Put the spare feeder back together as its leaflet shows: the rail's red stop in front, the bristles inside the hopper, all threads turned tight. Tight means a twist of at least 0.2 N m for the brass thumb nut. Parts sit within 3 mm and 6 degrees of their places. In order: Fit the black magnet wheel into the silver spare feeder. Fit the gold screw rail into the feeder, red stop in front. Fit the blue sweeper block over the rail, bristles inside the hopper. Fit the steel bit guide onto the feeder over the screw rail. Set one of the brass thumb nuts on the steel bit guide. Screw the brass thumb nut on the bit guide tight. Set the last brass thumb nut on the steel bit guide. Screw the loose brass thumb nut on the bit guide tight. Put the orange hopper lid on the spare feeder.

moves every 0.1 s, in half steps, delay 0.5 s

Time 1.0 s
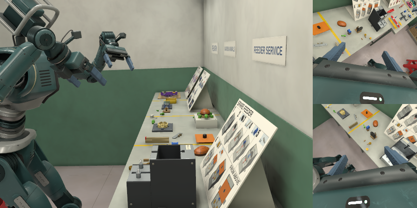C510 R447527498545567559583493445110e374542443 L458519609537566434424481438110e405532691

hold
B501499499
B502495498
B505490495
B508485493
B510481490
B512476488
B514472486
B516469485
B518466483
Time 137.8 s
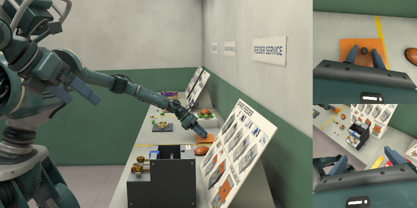C510 R460527415557568547569493428110e378543377 L557608619571567478471500404042e451541621

hold
hold
hold
hold
hold
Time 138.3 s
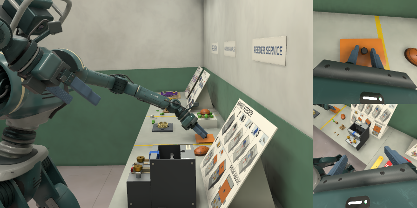C510 R460527415557568547569493428110e378543377 L557608619571567478471500404030e451541622

L500474500e499474510
L500446492
L488432459
L472440421502500502500
L465446402
L465452402
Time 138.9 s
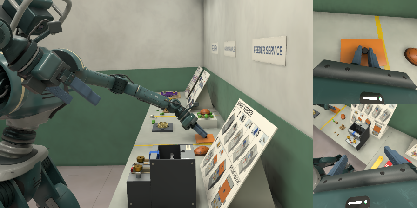C510 R460527415557567547569493428110e378543377 L557608619571567478471500404019e451541621

L467460410
L472464423500498502500
L474466429
L476464425500500502500
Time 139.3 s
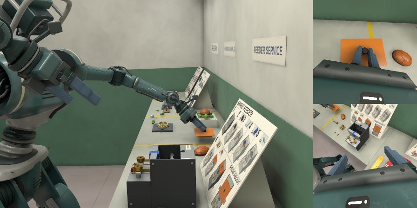C510 R460527415557568547569493428110e378543377 L554595608570568479471501404019e448525627

L471460413
L465452398500500502500
L462450394e523488487
L465452400500500502500e529486480
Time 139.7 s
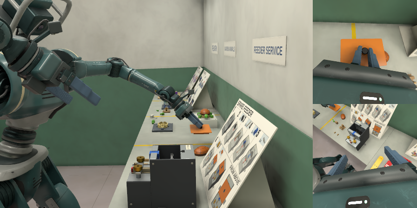C510 R460527415557568547569493428110e378543377 L547587590570569479471500404019e446520629

L472460415e529486478
L476468431500500502500e529488476
L474470425
L467468406500500502500
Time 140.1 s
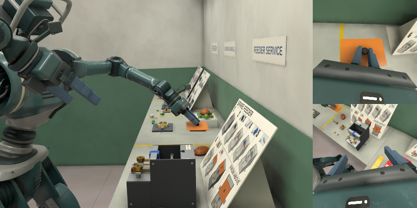C510 R460527415557568547569493428110e378543377 L541578571568570479471500404019e448519627

L462470390
L462478388502500502500e561484435
L465486400e555486435
L472492419500502502500e543488440
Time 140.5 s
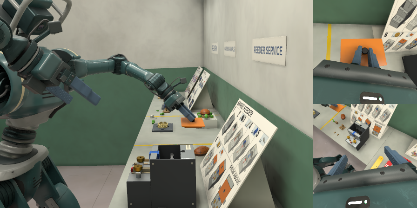C510 R460527415557568547569493428110e378543377 L535571554567571480471500404019e454516623

L472500423
L467500412500500502500
L462500392500500502500
L460500384500500502500e546498389
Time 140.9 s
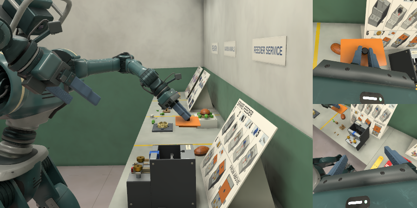C510 R460527415557568547569493428110e377543377 L527565532566572480471501404019e466514610

L463500396500500502500e535494400
L470498417
L472502425
L472502419500500502500
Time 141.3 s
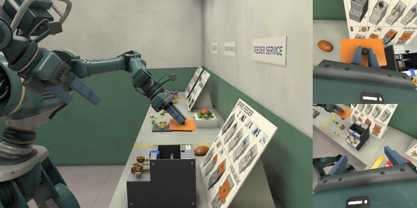C510 R460527415557568547569493428110e378543377 L521565514565573480470501404019e475514595

L472508421
L479514439
L486514465e500500460
L495506486e501496484
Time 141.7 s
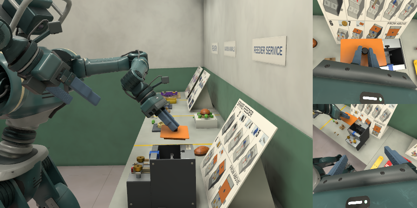C510 R460527415557568547569493428110e377543377 L514565496564574481471501404019e480513580

hold
hold
hold
L500500500
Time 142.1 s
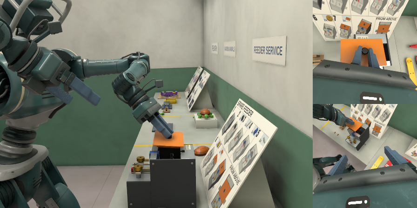C510 R460527415557568547569493428110e378543377 L509567480564575481471501404019e482515563

L500500496
L499504486
L499510474502500502500
L499510472
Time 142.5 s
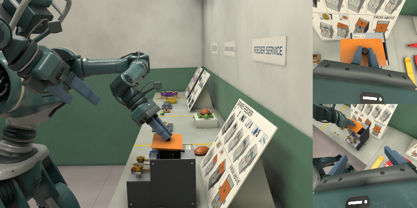C510 R460527415557567547569493428110e377543377 L509568479564575481471501404019e482515562

L499510474
L499510486
L500510494
L500506496
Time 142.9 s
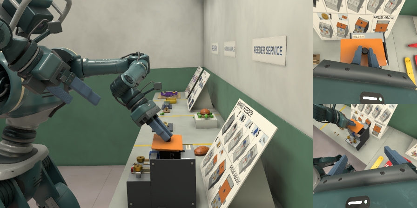C510 R460527415557568547569493428110e377543377 L509568478564575481471501404019e482515561

L500504492
L500504494496500500500
L502504498492500500500
L506502500
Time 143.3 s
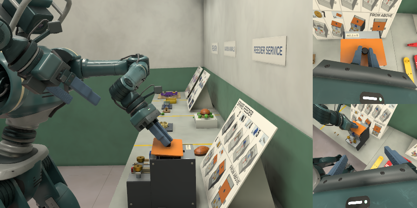C510 R460527415557568547569493428110e377543377 L508571473563575482471501404019e482517556

L510502501496500498500
L508504502500500494500
L502506500499500490500
L500506500499500488500
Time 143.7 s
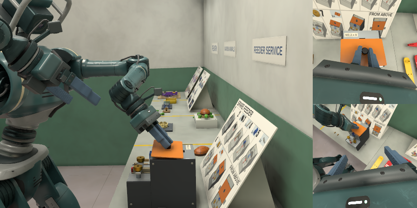C510 R460527415557568547569493428110e377543377 L509572472563575481471500404019e482518556

L498508500499500488500
L498508500
hold
L498504500
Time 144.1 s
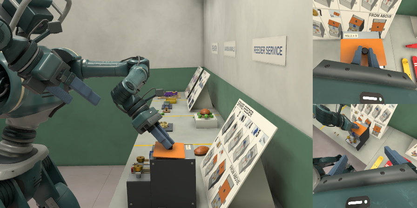C510 R460527415557567547569493428110e377543377 L510572472565573479471498404019e482519556

hold
hold
L498504500500500500514
hold
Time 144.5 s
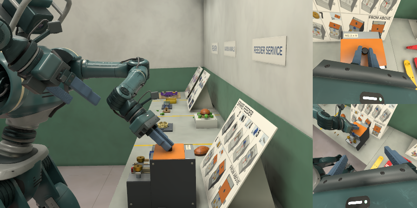C510 R460527415557567547569493428110e377543377 L509573472570569479471500404019e482520556

hold
hold
L500496500
L496478502
L492454502500500500527
